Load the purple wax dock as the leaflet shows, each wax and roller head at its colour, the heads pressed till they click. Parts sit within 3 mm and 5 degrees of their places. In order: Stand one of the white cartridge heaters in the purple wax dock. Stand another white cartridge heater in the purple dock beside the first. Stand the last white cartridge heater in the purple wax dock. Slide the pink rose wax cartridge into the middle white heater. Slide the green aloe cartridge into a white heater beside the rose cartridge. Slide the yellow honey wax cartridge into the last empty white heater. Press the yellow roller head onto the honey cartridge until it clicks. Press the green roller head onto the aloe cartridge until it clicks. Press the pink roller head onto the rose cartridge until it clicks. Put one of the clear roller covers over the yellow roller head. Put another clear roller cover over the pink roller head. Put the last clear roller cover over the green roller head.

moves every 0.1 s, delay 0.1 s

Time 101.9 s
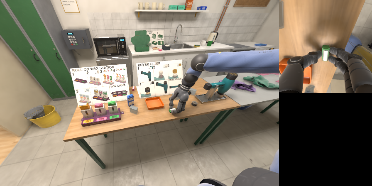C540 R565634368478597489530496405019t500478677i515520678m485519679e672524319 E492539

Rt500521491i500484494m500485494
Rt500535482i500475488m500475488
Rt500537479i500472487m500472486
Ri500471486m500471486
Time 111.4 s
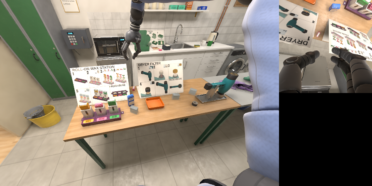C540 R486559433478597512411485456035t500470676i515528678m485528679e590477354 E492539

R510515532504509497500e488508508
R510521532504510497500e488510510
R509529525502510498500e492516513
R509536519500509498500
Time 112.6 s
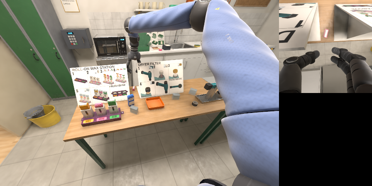C540 R487601450496600494400496495035t500470676i515528678m485528679e557500370 E492539

R502534483485510495500e457516503
R506529481489507497500e475511503
R506523484493504498500e490510502
R503518489497502499500
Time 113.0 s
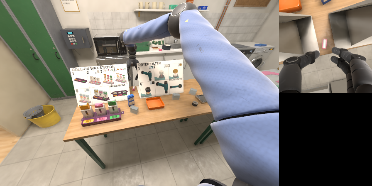C540 R488616443500597474400502508035t500470676i515528678m485528679e547504371 E492539

R500510494499501499500
R499502497
hold
hold
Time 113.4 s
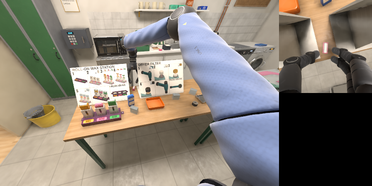C540 R488620441500596473400503509035t500470676i515528678m485528679e547505371 E492539

hold
hold
R500499498
hold
hold
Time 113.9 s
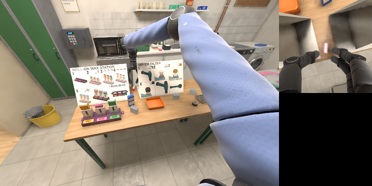C540 R488619441500596473400503509035t500470676i515528678m485528679e547505372 E492539

hold
R499504497
R499510495
R499518493
R499522492
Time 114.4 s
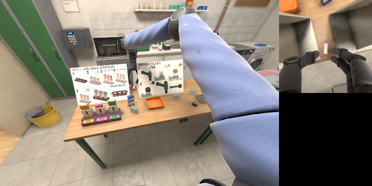C540 R488623440500596473400503509035t500470676i515528678m485528679e549507373 E492539

R498522491
R499517493t500502500i500497500m500498499
R499512494t500505499i500496499m500495498
R499507496500500501500t500502500i500498500m500498499
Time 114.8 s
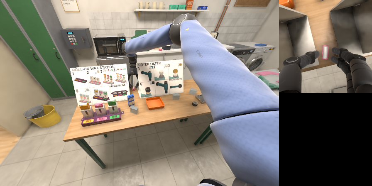C540 R488632437501596473400503509033t500472676i515527678m485527678e552512374 E492539

R499503497t500506499i500495499m500495499
Rt500499501i500501501m500502501
Rt500505499i500496499m500496500
Rt500502501i500497501m500498501
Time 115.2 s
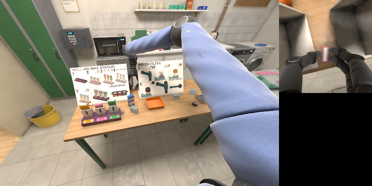C540 R488633436500596472400502509027t500475676i515524678m485524677e553513375 E492539

R500499499t500503501i500496501m500496501
Rt500503501i500496501m500496501
Rt500504500i500495500m500495500
Rt500505500i500494500m500494500
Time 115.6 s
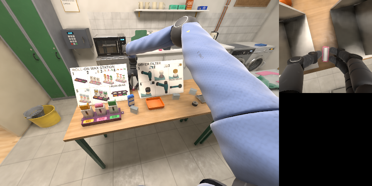C540 R488633437500596472400502509019t500479677i515520679m485521679e553513375 E492539

Rt500501499i500499499m500498499
Rt500515493i500489495m500488495
R499500498t500529485i500478490m500477490
Rt500538478i500471486m500470485
